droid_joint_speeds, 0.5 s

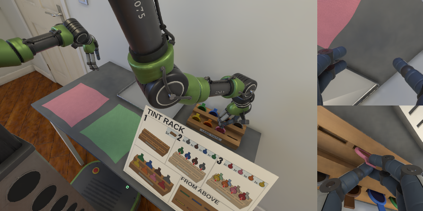R joints 41 13 66 -10 -52 -157, 431 -532 88, -9 19 -98, -49 84 21, 0, tips 0 -4 144, 12 7 146, -12 3 146. L joints -10 -13 103 -31 -50 -132, 474 197 168, 17 0 -99, 89 42 16, 69, tips 0 44 146, 12 -43 147, -12 -43 147. Torso joints 845. Base. Camera -113 -402 661, 65 23 -72, 40 -91 7

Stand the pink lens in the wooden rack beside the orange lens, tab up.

[0.00, 0.01, -0.03, 0.00, 0.02, 0.00, 1.00, 0.000, -0.003, 0.003, 0.000, 0.003, 0.002, 0.000, 0.002, 0.002, 0.00, 0.00, 0.00, 0.00, 0.00, 0.00, 0.45, 0.000, 0.000, 0.000, 0.000, 0.000, 0.000, 0.000, 0.000, 0.000, 0.000, 0.000, 0.000, 0.000]
